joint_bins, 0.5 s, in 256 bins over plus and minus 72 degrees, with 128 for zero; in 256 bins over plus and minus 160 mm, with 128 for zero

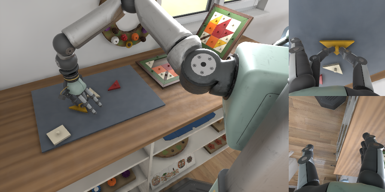R joints 144 31 -115 119 -73 42 112, 424 -138 247, -1 -1 -100, 47 88 -1, 126, tips 0 -75 145, 23 74 147, 0 74 147, -23 74 147. L joints 124 43 93 99 59 19 27, 127 714 34, 1 0 -100, 11 99 0, 7, tips 0 14 144, 23 -94 136, 0 -11 146, -23 -98 133. Torso joints 674. Base. Camera -406 294 646, 73 16 -67, 24 -97 3

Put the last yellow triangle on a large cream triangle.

128 128 128 128 128 128 128 255 128 128 128 128 128 128 128 128 128 128 128 128 130 125 124 129 130 130 128 0 128 128 128 128 132 131 128 128 128 128 134 133 128 128 128 128
